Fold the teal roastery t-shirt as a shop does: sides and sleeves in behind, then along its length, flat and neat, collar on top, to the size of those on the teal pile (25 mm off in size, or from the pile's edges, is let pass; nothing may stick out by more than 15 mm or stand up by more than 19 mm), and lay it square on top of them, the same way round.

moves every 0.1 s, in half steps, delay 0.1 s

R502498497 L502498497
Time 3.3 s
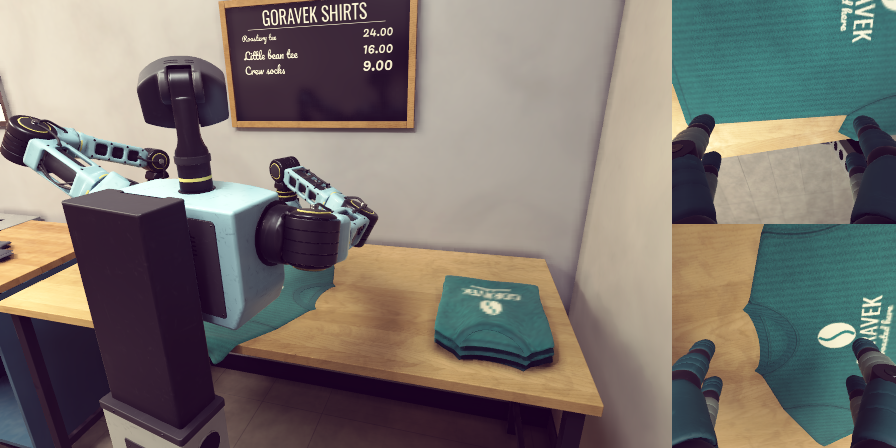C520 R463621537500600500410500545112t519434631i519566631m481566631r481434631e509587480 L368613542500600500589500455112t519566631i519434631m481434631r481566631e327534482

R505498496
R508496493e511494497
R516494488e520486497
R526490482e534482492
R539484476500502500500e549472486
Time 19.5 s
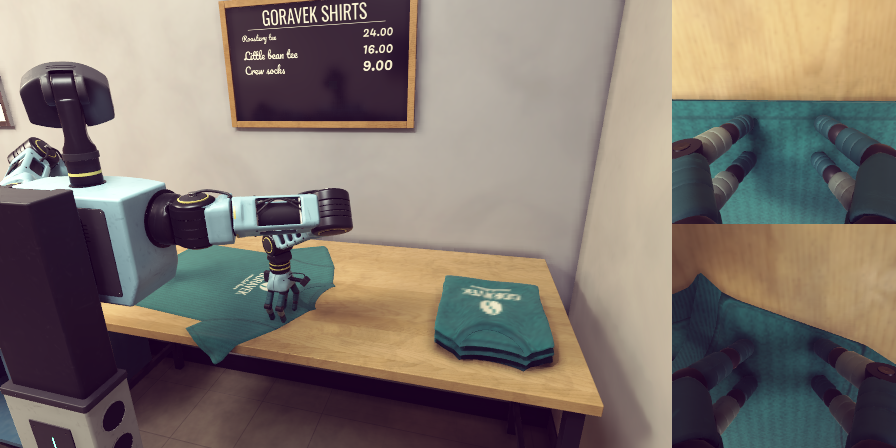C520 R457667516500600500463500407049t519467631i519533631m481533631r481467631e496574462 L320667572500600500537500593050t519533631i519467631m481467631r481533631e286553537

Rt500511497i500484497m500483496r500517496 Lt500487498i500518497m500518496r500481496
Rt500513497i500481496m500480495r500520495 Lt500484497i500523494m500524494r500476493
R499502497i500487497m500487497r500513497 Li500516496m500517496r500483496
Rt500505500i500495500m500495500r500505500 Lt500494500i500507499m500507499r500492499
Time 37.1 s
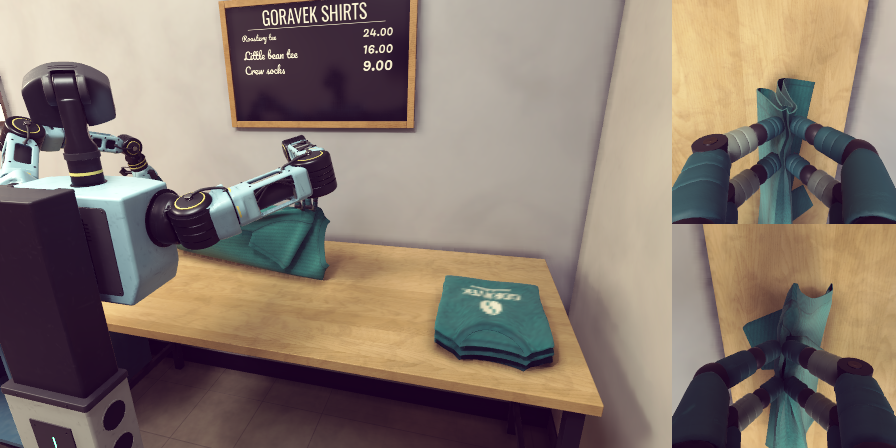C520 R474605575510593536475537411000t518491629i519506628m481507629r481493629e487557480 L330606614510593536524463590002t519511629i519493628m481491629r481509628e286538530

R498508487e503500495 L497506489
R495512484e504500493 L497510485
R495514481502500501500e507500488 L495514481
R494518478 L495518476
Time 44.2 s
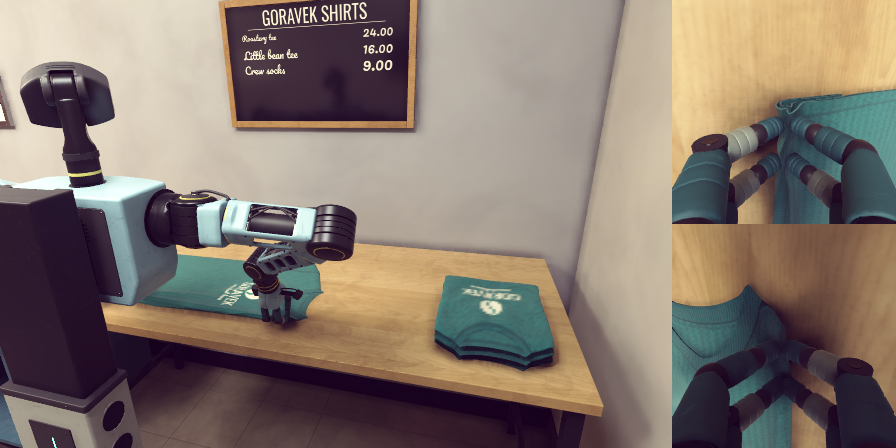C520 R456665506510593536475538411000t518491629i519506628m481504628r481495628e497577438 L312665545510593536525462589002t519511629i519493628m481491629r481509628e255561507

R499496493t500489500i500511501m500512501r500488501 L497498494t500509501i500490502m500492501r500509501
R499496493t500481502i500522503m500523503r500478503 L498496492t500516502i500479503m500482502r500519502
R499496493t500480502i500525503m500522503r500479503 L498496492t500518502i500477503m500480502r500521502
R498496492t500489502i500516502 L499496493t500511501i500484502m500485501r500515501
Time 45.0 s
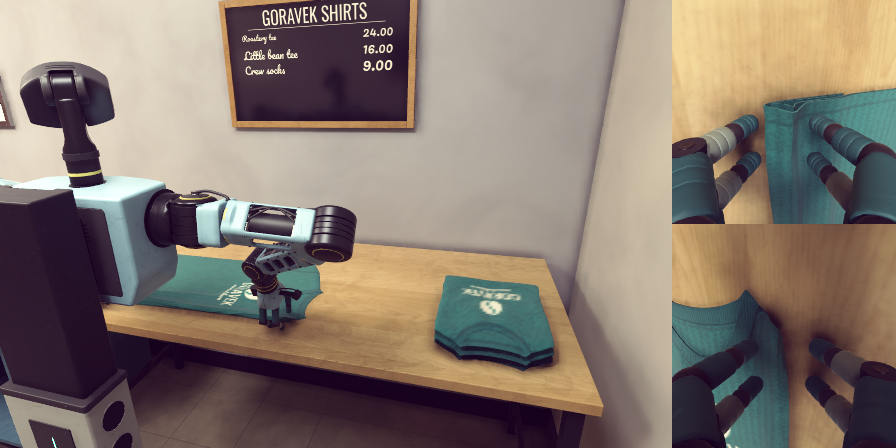C520 R455664504510593536475538411041t518471631i519529631m481527631r481473631e497577436 L311664544510593536525462589041t519528631i519471631m481471631r481529631e255558507

R498496492 L498496492
R498496495 L498496495
R500492496496500500500 L498490495496500500500
R500484500490498501500 L499484497492500502500
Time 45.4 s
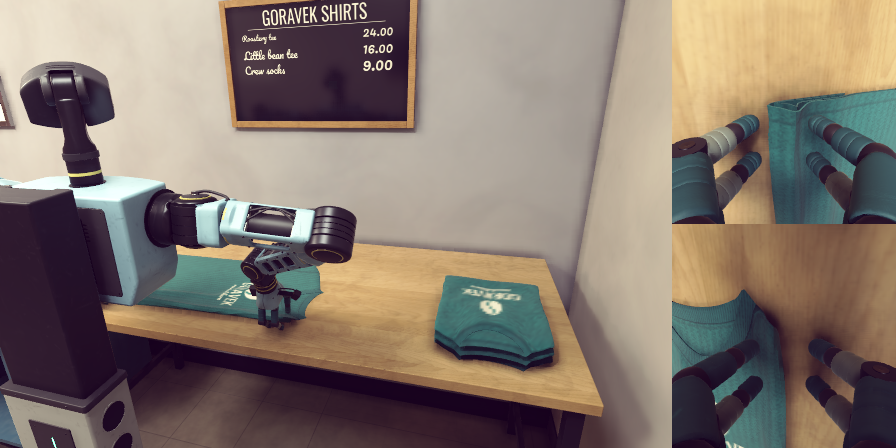C520 R455664503510593536475538411040t518472631i519528631m481528631r481473631e497577435 L311664543510593536525462589040t519528631i519472631m481472631r481528631e255557507

R501476503487498502500 L499476502486500504500e527452522
R503470506485500503500 L502470505484500505500e536442527
R504466509484500505500 L504466509484500505500e545434530
R504464514484500505500 L506464515484500505500
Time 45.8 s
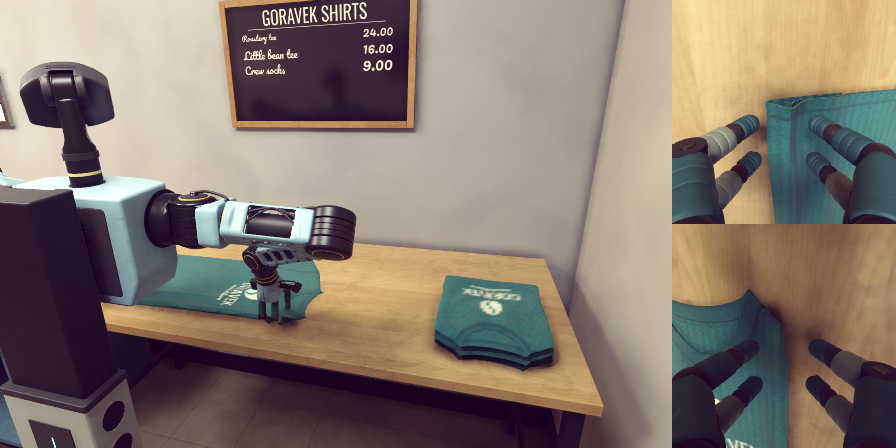C520 R455660504509595529475530408040t518472631i519528631m481528631r481472631e497576435 L310660543508595529525470592040t519528631i519472631m481472631r481528631e259550510

R504466518484500505500 L506466517484500505500
R504470521484500505500 L507470520485500503500
R503480515 L505478516490500501500
hold
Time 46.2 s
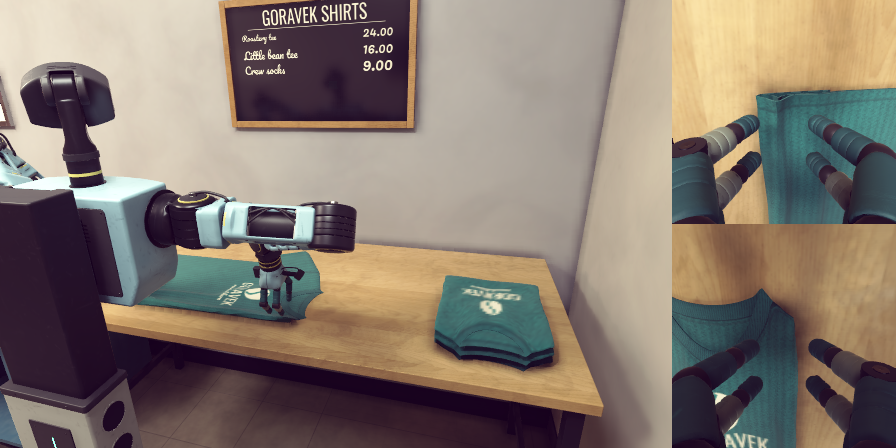C520 R456654507506598519474520405040t518472631i519528631m481528631r481472631e498575439 L312654546505598520526480594040t519528631i519472631m481472631r481528631e268539515

hold
R499498497 L499500497
hold
hold
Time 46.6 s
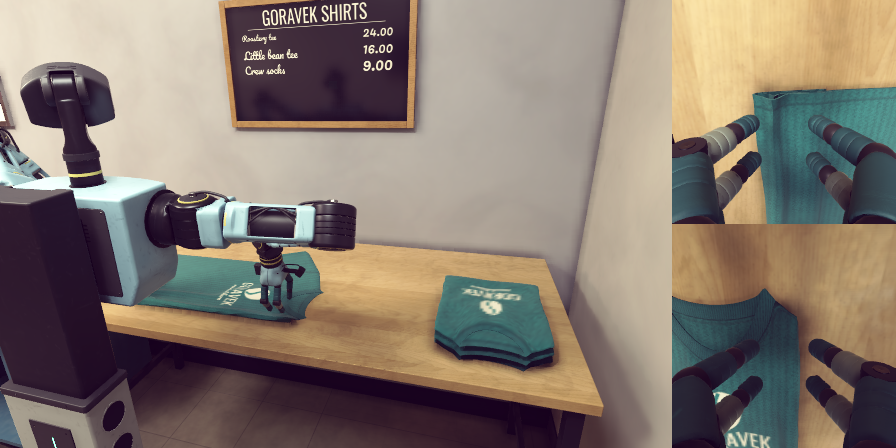C520 R456654507505598518474519405040t518472631i519528631m481528631r481472631e498575440 L312653547505598519526481595040t519528631i519472631m481472631r481528631e271536516

hold
hold
Le490508497
Le461534480
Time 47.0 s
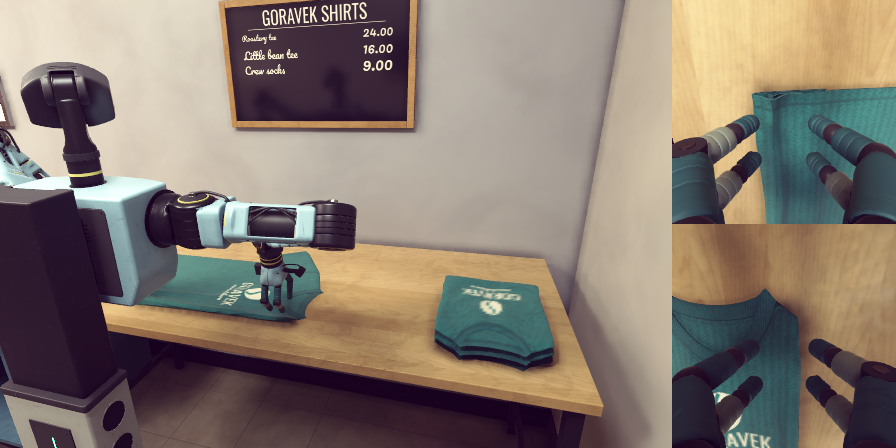C520 R456654507505598518474519405040t518472631i519528631m481528631r481472631e498575440 L312654547505598519526481595040t519528631i519472631m481472631r481528631e271537516

Le435562464
Le423584453
Le428592449
L498498499e442592452
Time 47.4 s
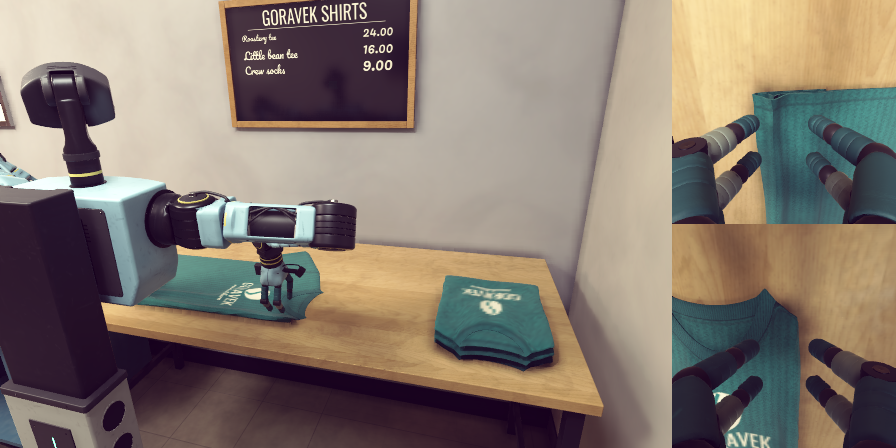C520 R456654507505598518474519405040t518472631i519528631m481528631r481472631e498575440 L312654547505598519526481595040t519528631i519472631m481472631r481528631e262545511

Le455584457
Le468576464
L502500497e479564472
Le485550478
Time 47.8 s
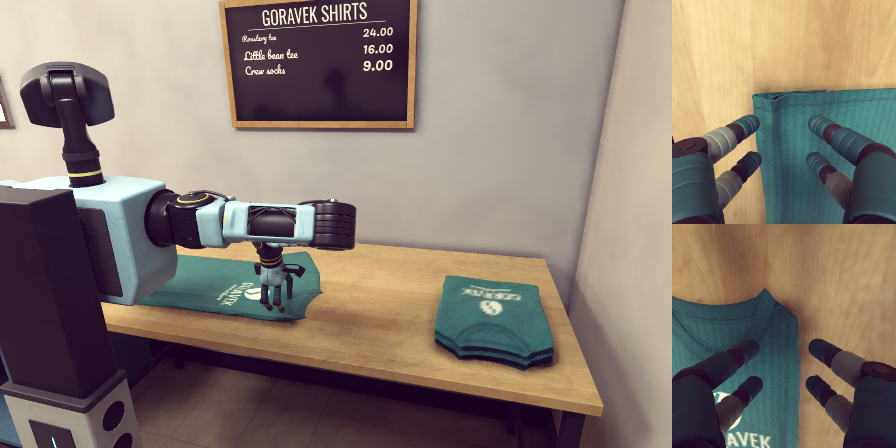C520 R456654507505598518474519405040t518472631i519528631m481528631r481472631e498574440 L312653547505598519526481595040t519528631i519472631m481472631r481528631e253559503

Le491540483
R500498500 L502498501500500500500
R502496505 L502496505497500501500
R501492514497500501500 L504494514
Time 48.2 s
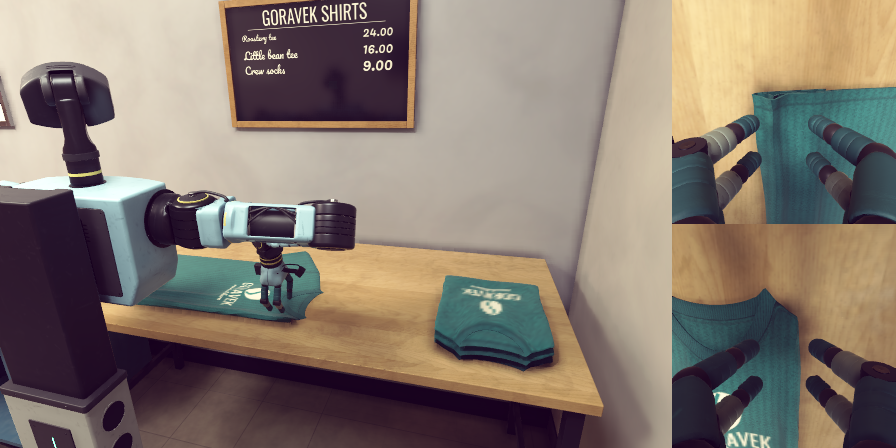C520 R456654507505598518474519405040t518472631i519528631m481528631r481472631e498574440 L312653547505598519526481595040t519528631i519472631m481472631r481528631e251566500

R503488527 L506488526497500501500
R504486541495500502500 L511486538495500502500
R506482556495500502500 L513482551495500502500
R508482564492500502500 L516482562492500502500
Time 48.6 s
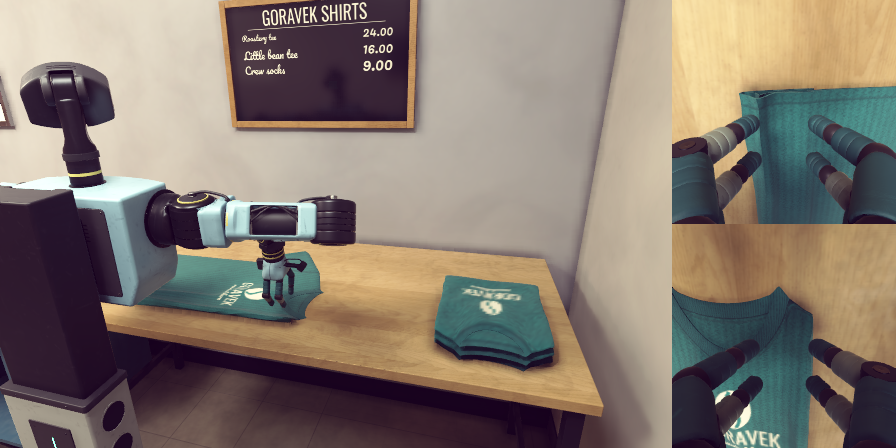C520 R457652513505599516474517405040t518472631i519528631m481528631r481472631e498574445 L313652552505599516526484595040t519528631i519472631m481472631r481528631e251572501

R510482569492500502500 L518484567492500502500
R513486571492500502500 L518486570492500502500e542586548
R514490574494500503500 L518490570494500503500
R515492572494500503500 L520492571494500503500
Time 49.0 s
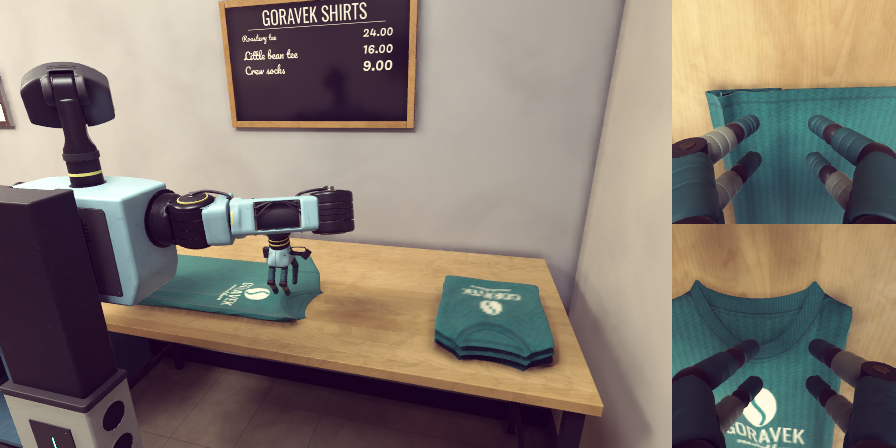C520 R459649525503599510474511404040t518472631i519528631m481528631r481472631e497572456 L316649564504599510526489596040t519528631i519472631m481472631r481528631e255587507

R515496572495500502500 L520496571
R515500572 L520500571496500503500
R517504573497500501500 L519504572496500503500
R518506574497500501500 L521506573496498503500
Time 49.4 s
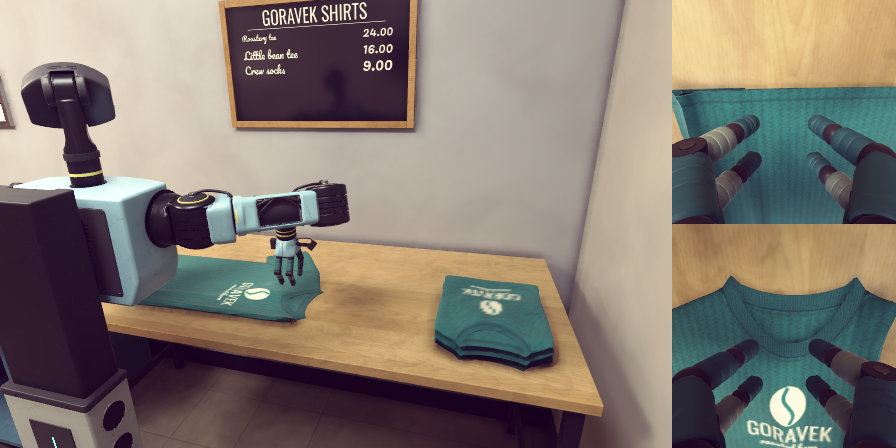C520 R461649536502600507474507404040t518472631i519528631m481528631r481472631e494572468 L319649575502600506527493596040t519528631i519472631m481472631r481528631e265597516

R520508575497500501500 L520510575
R520512575497500501500 L520514575499500502500
R521516573497500501500 L519516577499500502500
R521520573497500501500 L520518575497500501500
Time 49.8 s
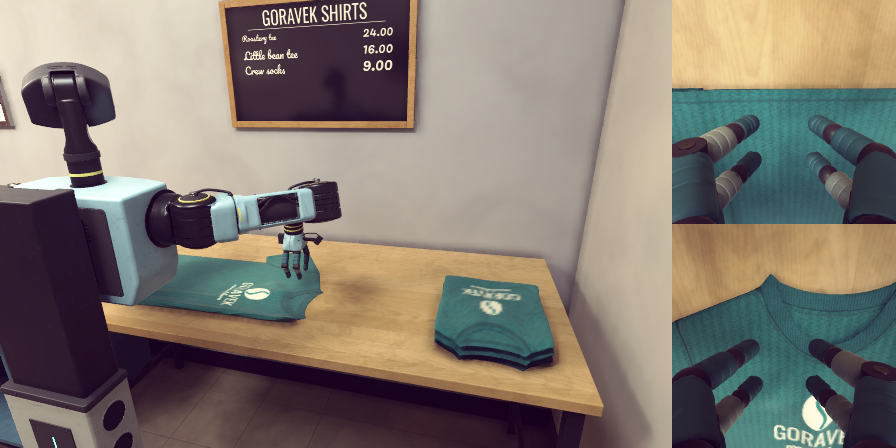C520 R465651551501600503474504404040t518472631i519528631m481528631r481472631e490573478 L323651590502600503527497596040t519528631i519472631m481472631r481528631e276601525

R523524574497500501500 L520522575498500503500
R520524571497500501500 L519524572499500502500
R519522561498500499500 L517522564499500502500
R515518547 L511518550
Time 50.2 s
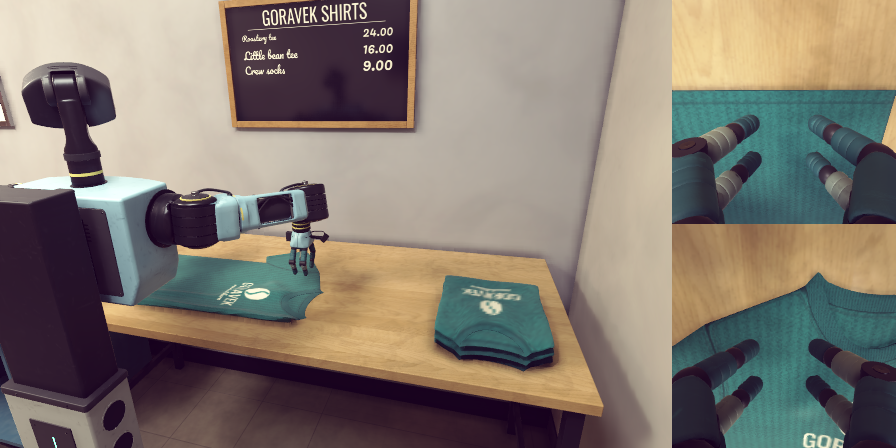C520 R469655565499600500474500403040t518472631i519528631m481528631r481472631e481577490 L327655603501600499527500596040t519528631i519472631m481472631r481528631e290601534

R512512532501500498500 L507512533
R508508518 L503508520503498502500
hold
hold
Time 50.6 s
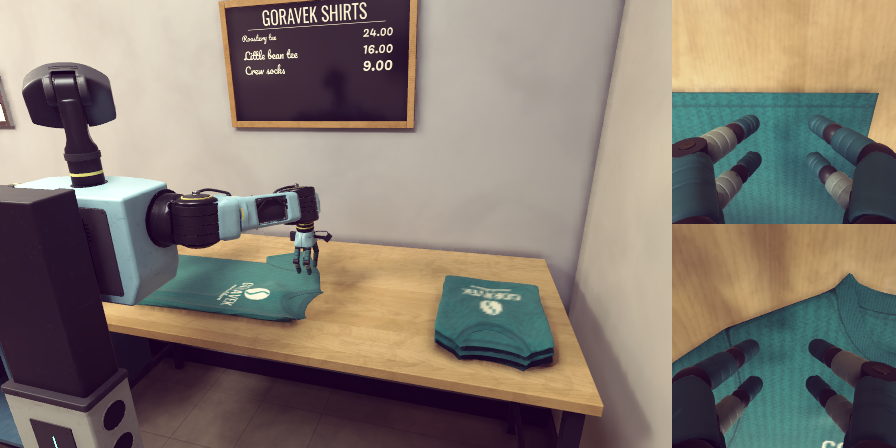C520 R471657570499600500474500403040t518472631i519528631m481528631r481472631e475580496 L329657609500600499527501596040t519528631i519472631m481472631r481528631e299599538

hold
hold
R499506497 L499504497
R499512497 L498512495
R499522497 L499522493
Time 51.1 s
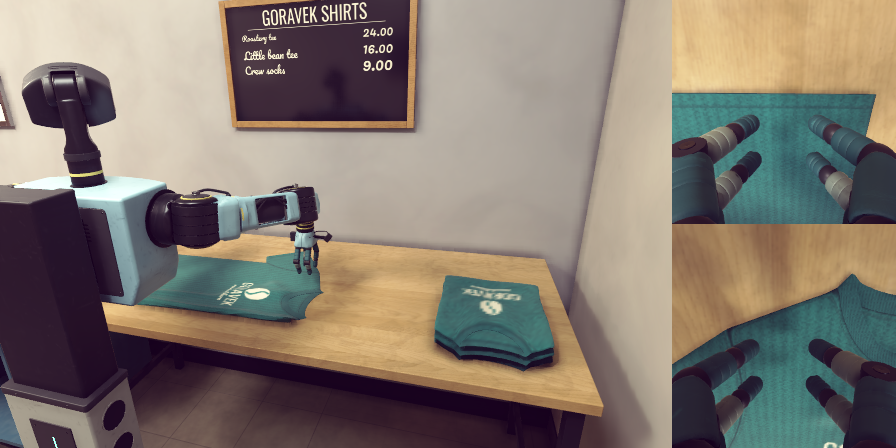C520 R471657571500600500474500403040t518472631i519528631m481528631r481472631e475581497 L329657609500600500526500597040t519528631i519472631m481472631r481528631e299599538

R499528497 L499528493
R499532497500502500500 L498532492
R499532497 L498532492
R499528497 L498528492
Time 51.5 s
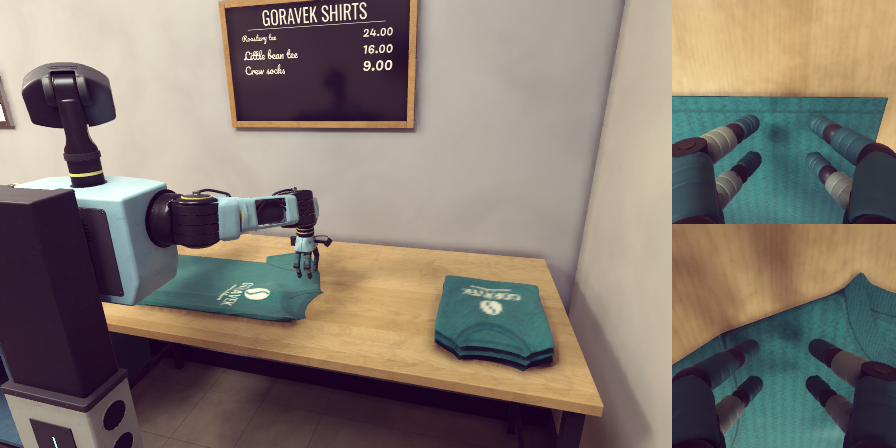C520 R471662571500600500474500403040t518472631i519528631m481528631r481472631e473583497 L329662609500600500526500597040t519528631i519472631m481472631r481528631e300600538

R499520497 L499522493
R499512497
hold
hold
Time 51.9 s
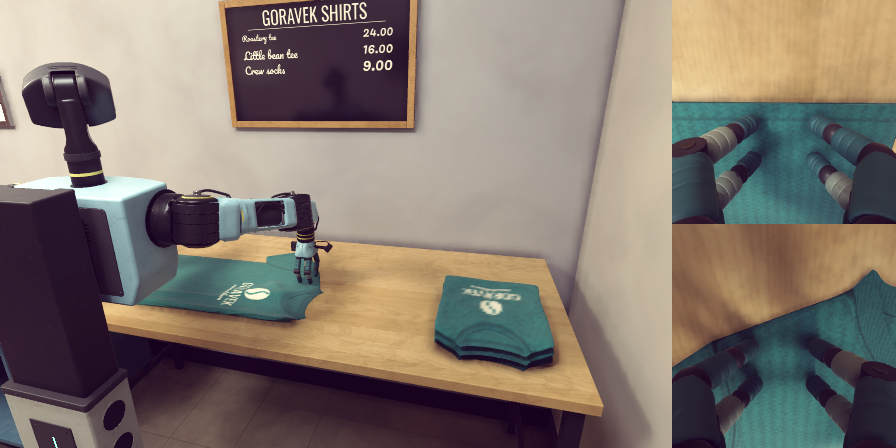C520 R471666571500600500473500404040t518472631i519528631m481528631r481472631e472586498 L328666608500600500526500597040t519528631i519472631m481472631r481528631e300602537

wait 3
L499500497
R499500497 L499502497
R499502497 L499506497
L499506497
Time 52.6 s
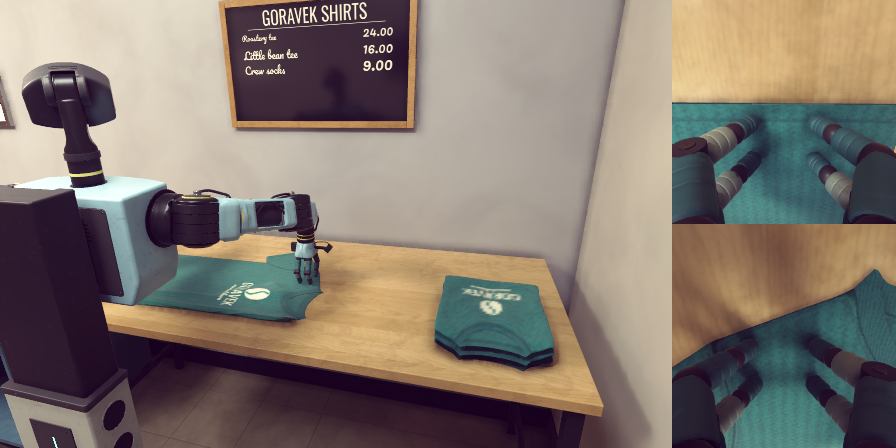C520 R471667571500600500473500404040t518472631i519528631m481528631r481472631e471586498 L328667608500600500526500597040t519528631i519472631m481472631r481528631e300602537

L499508497
R499502497 L499508497
L499508497
hold
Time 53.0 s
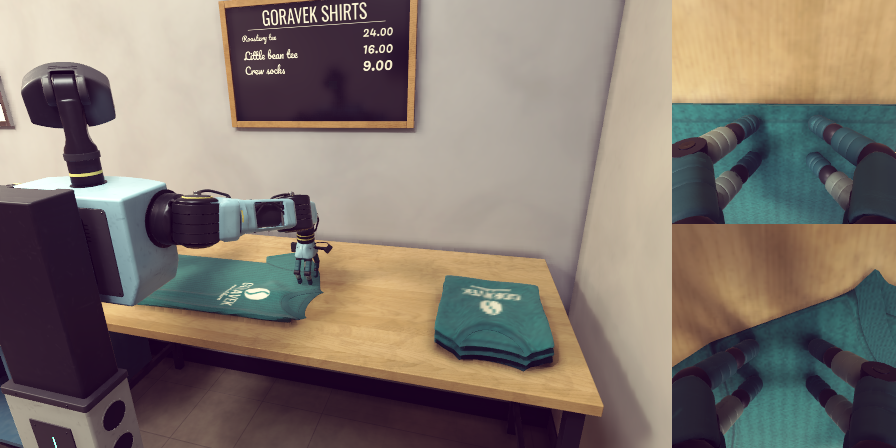C520 R471667571500600500473500404040t518472631i519528631m481528631r481472631e471586498 L328667608500600500526500596040t519528631i519472631m481472631r481528631e301602537

R499502497
R499504497 L499506497
Lr500499501
Rm500501501 Lt499501501m500500501
Ri500500501
Rr500499501 Li500500501
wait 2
Rt500504499i500495499m500495499r500505499 Lt500496499i500504499m500505499r500494499
R499504497t500509498i500487497m500487497r500513497 L500506496t500492498i500511497m500512497r500488497
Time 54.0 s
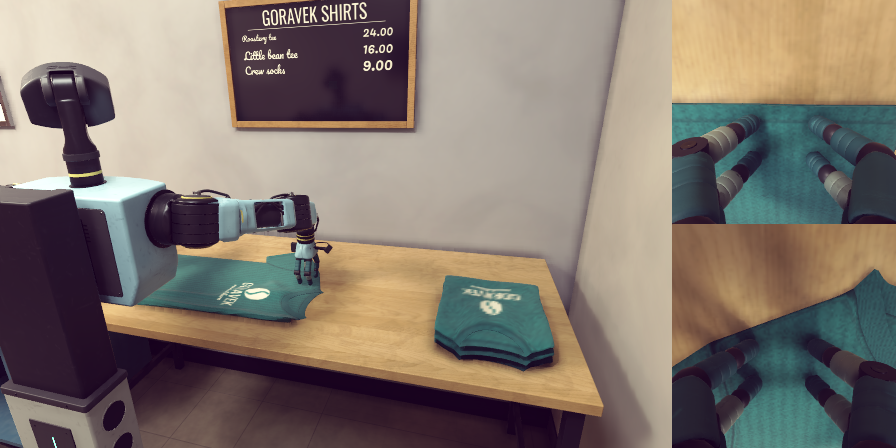C520 R471667571500600500473500404040t518472631i519528631m481527631r481472631e471586498 L328667608500600500526500597040t518528632i519472631m481472631r481528632e301602537

R498504495t500516495i500476492m500476492r500524492 L498506495t501485495i500521493m500522493r500478493
Rt500522492i500467486m500468486r500532486 L498506492t501479492i500530487m500530487r500470487
R499500493 L498504492t500480493i500528488m500528487r500472487
R498498492t500507499i500490497m500488496r500512496 L498502492t500490497i500513495m500514494r500485494
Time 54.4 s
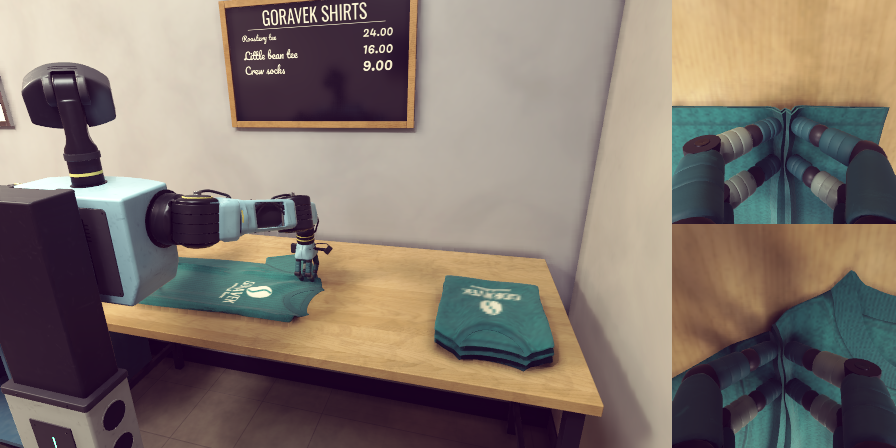C520 R471668570500600500473500404003t518488627i519507625m481509626r481491626e471586498 L328668607500600500526500597004t519512626i519492625m481491626r481510626e300603537

R498500492t500506499i500493498m500490497r500510497 L498502492t500494500i500507499m500509498r500490497
R499502493t500501502i500501502m500498501r500502501 Lt500497501i500503501m500505500r500494499
R499502493t500493504i500513505m500511504r500490504 L498504492i500504500
R499504493t500492504i500515505m500513504r500489504 L498506492t500497500i500502500m500503500r500495499
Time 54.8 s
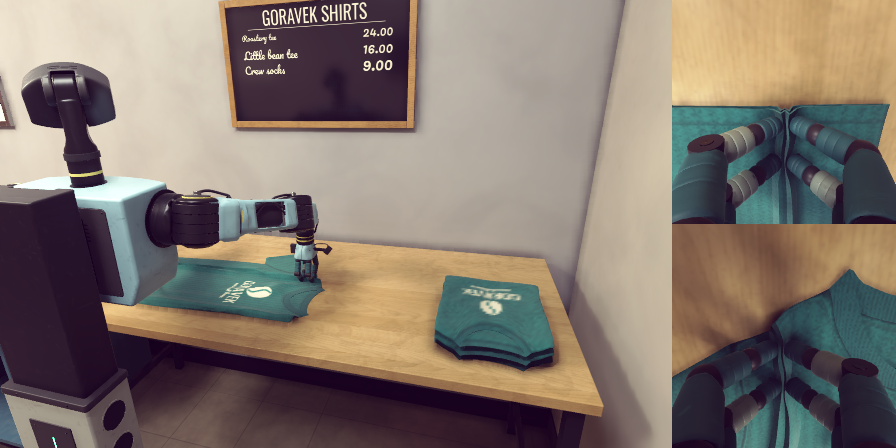C520 R470668569500600500473500404005t518487629i519508628m481509628r481489628e472586497 L328668607500600500526500597005t519512629i519491627m481491628r481511628e299603536

R499504493t500498502i500503502m500502502r500498502 L498508492t500495499i500506498m500507498r500491498
R498506495t500504499i500492498m500491498r500508498 L498508492i500505499m500506498r500492498
R498506495t500512495i500480492m500479492r500520492 Lt500490496i500512495m500513494r500485494
R498506495t500520490i500470483m500470483r500530483 L498508492t500487495i500517492m500517492r500481491
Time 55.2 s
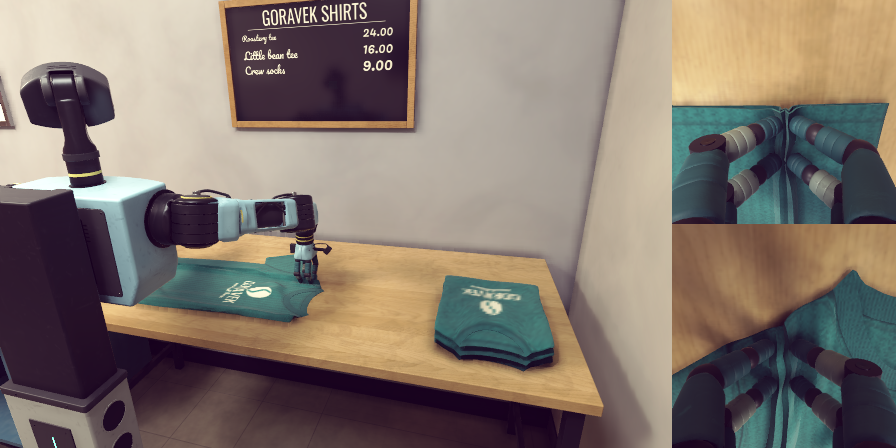C520 R470667569500600500473500404009t518486630i519511629m481511629r481488630e473586497 L328668606500600501526499596005t519512629i519491628m481491628r481510629e298603536

R498502492t500521488i500469479m500469479r500531479 Lt500481490i500526484m500527483r500471482
R498502492t500520489i500471481m500470480r500530480 L496508491t500478488i500529481m500530480r500468479
Rt500522488i500469478m500468477r500533477 L496506491t500477487i500530479m500532478r500466477
R499504493i500469477m500467476r500534476 L496506491i500530478m500532477r500466476
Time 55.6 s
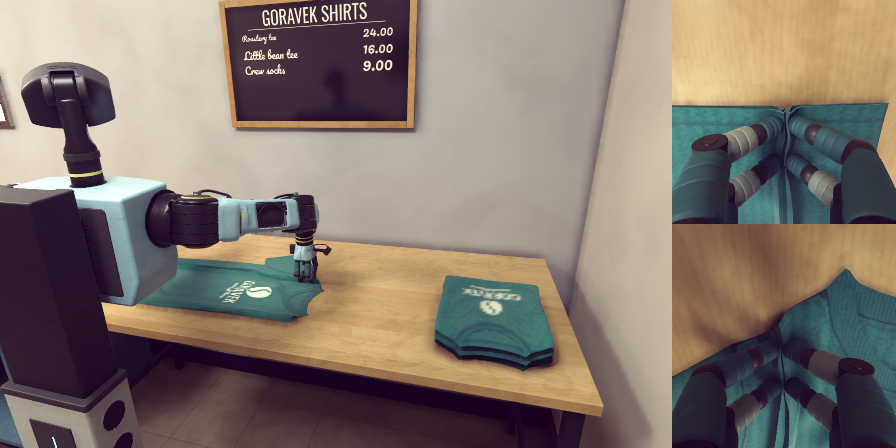C520 R470668568500600500473500404001t518489629i519506628m481508628r481491629e474586496 L328668605500600500526500597002t519511629i519493627m481492628r481509629e297603535

Rt500522487 L498506492
Lt500477486
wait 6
R498500495498498499500 L498506495499502502500
R497498494 L498502492
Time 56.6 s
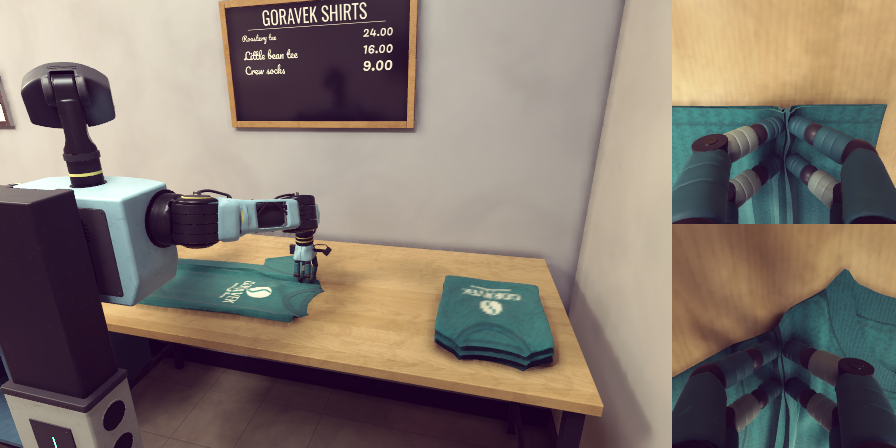C520 R470668567500600500473500404001t518489629i519506628m481508628r481491629e475585495 L328668605500600500526500597001t519511629i519493627m481492628r481509629e296604535

R497494489 L495498488
R496488486 L495490484
R496478479501500498500 L493482480t500477487
R496472475 L490474476
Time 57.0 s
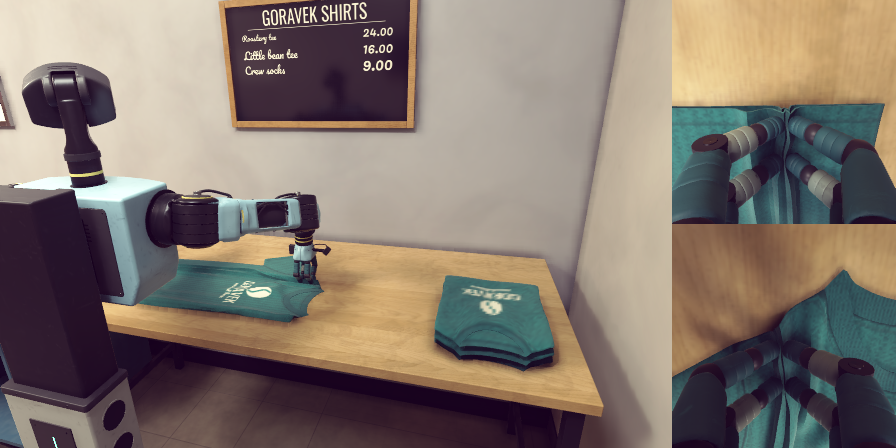C520 R469667566500600500474500403001t518489629i519506628m481508629r481491629e476585494 L327667604500600500527500596001t519510629i519493627m481493628r481509629e295604534

R494466469 L490466472503500499500
R493462467 L491462467
R493458464500500500500 L488458464
R494456462 L486456463
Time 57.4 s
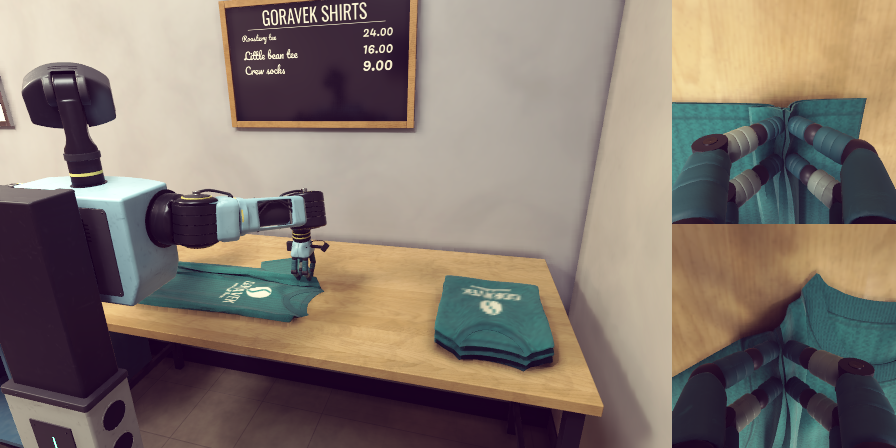C520 R468662562501600500474501403001t518489629i519506628m481508629r481491629e481581490 L326662599500600501527499596001t519510629i519493627m481493628r481509628e288604532

R493454459502500501500 L486454463500500500500
R493454459502500501500 L487454461
R490454460 L487454461501500498500
R490456460500500500500e519474474 L488456459
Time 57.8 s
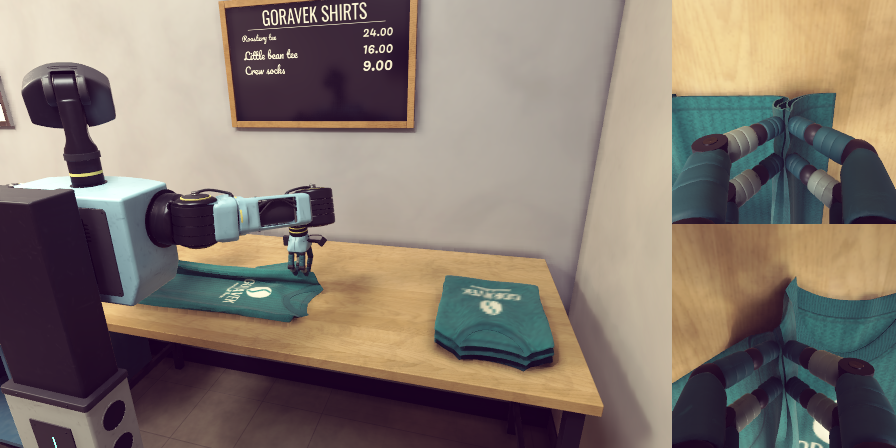C520 R467654555501600502474502403001t518489629i519506628m481508629r481491629e487577483 L324654593500600502527498596001t519510629i519493627m481493628r481509628e281602528

R489456462 L490456460501500498500
R492456461500500500500 L490456460
R492456461500500500500 L489456462
R490456460 L489456462500500500500
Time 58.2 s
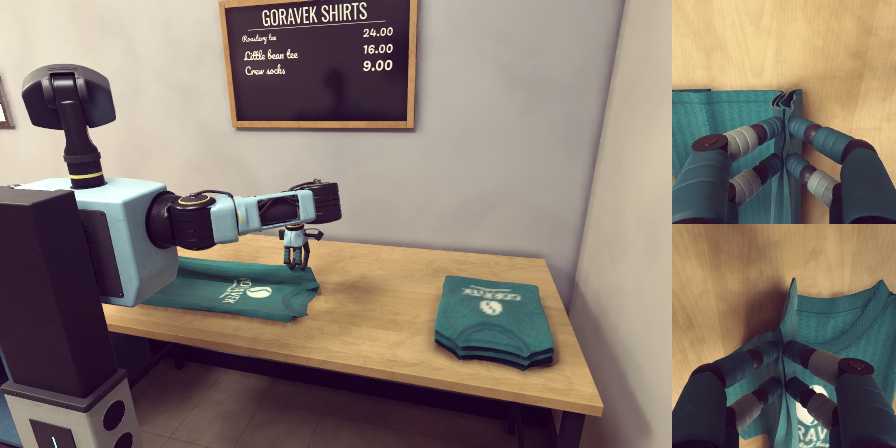C520 R465646549502600503474503404001t518489629i519506628m481508629r481491629e490573477 L322647587500600503527497596001t519510629i519493627m481493628r481509628e274600525

R490458460500500500500 L487456461
R490458460502500501500 L487456461501500498500
R490458460 L488458459
R490458460 L490458460
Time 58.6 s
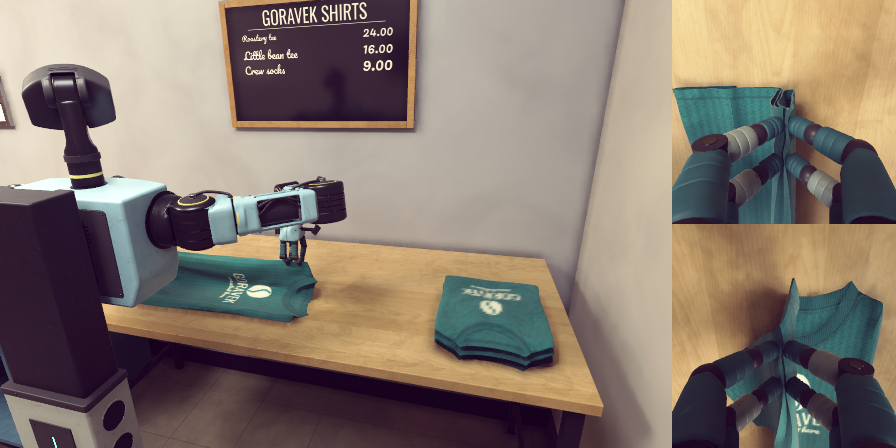C520 R464639542502600504474504404001t518489629i519506628m481508629r481491629e493571471 L320639580501600504527496596001t519510629i519493627m481493628r481509628e269596522

R489458462501500498500i500469477 L490458460500500500500
R489460462 L489458462
R489460462 L489458462502500501500
R490460460500500500500t500523487 L489460462
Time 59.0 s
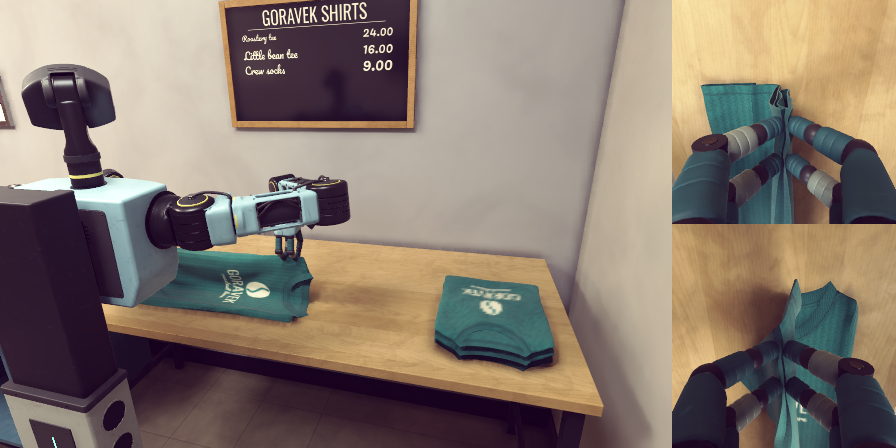C520 R462632536502600505474506404001t518489629i519506628m481508629r481491629e495569465 L318632573501600505527495596001t519510629i519493627m481493628r481509628e264592518

R490460460 L489460462501500498500
R492460461502500501500 L490460460
R490462460 L490460460501500498500
R490462460 L488460459
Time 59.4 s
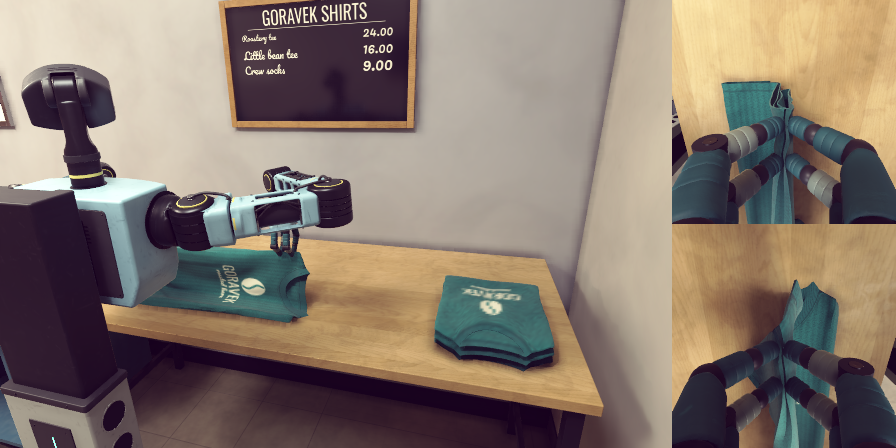C520 R460625529502600506474506404001t518489629i519506628m481508629r481491629e496568459 L317626567501600506527494596001t519510629i519493627m481493628r481509628e259587514

R490462460500500500500 L487460461
R490462460501500498500 L489462462500500500500
R491464463 L490464465
R492468466 L490466465501500498500
